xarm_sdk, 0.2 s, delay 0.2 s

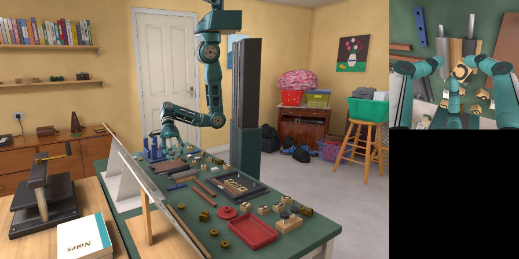R 277 140 107, -12 23 -97, -14 -97 -22, 37, tips 0 -26 153, 23 14 153, -23 13 153. Base. Camera 285 1223 526, -10 -96 -26, -99 11 -3
arm.set_servo_cartesian([277.2, 139.7, 106.7, -167.3, 8.3, -6.5])
arm.set_gripper_position(211)
arm.move_thumb(0.0, -26.0, 152.7)
arm.move_index(23.5, 13.5, 152.8)
arm.move_middle(-23.2, 13.4, 152.7)
base.move(0.0, 0.0, 0.0)

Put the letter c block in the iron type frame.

arm.set_servo_cartesian([185.3, 215.7, 93.6, -168.1, 10.8, 9.4])
arm.set_gripper_position(126)
arm.move_thumb(0.0, -25.8, 152.0)
arm.move_index(17.5, 9.5, 149.8)
arm.move_middle(-17.2, 10.4, 150.7)
